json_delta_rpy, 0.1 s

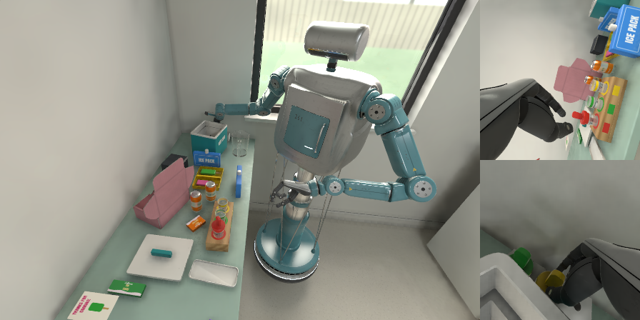R 100 -739 94, 14 -15 -98, -72 -70 0, 16, tips 15 25 124, 15 69 125, 6 43 74. L 398 117 208, 68 -17 -71, -29 83 -48, 6, tips 15 -32 124, 16 -62 125, 6 -44 74. Base. Camera 928 489 837, -54 -62 -57, -77 64 4

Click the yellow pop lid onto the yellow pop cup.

{"right": {"grip": 0.10}}
